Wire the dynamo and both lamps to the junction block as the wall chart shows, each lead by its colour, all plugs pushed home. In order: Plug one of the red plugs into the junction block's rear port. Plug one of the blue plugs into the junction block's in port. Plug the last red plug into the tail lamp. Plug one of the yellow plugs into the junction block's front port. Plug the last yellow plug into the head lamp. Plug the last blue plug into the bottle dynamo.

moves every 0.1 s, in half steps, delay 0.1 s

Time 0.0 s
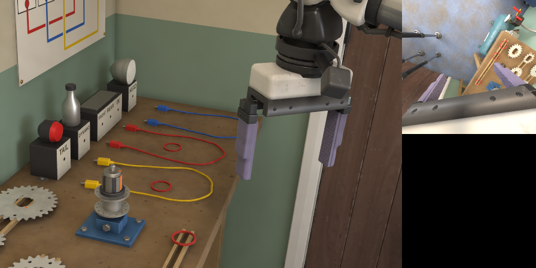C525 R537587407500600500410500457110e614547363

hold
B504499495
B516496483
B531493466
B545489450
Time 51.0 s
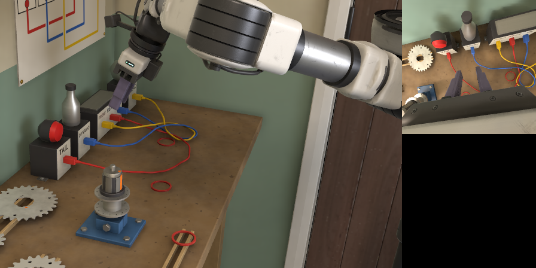C525 R471616522463592509524500597031e517549430

hold
R501498498
R500500500
hold
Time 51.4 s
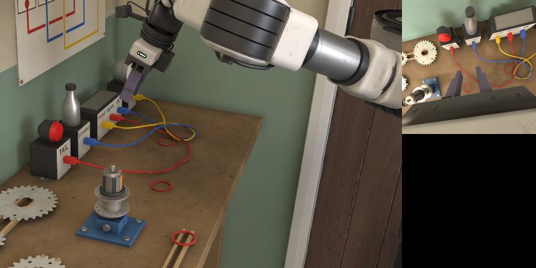C525 R476611519463593509524500597031e520547426

hold
hold
hold
hold
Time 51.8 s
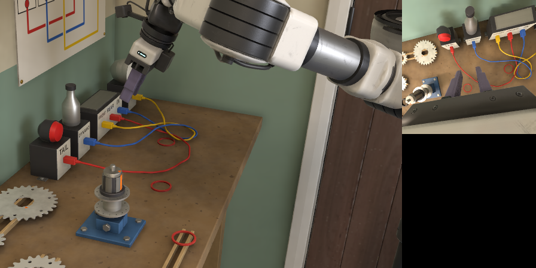C525 R476611519464593509524500597031e520547426

hold
hold
hold
hold
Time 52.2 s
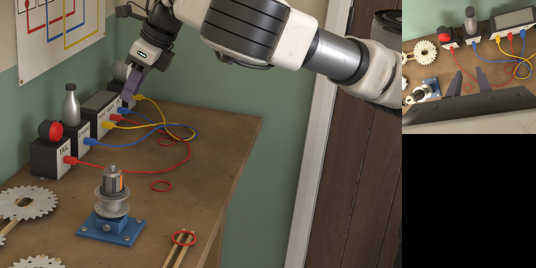C525 R476611519464593509524500597031e520547426

done
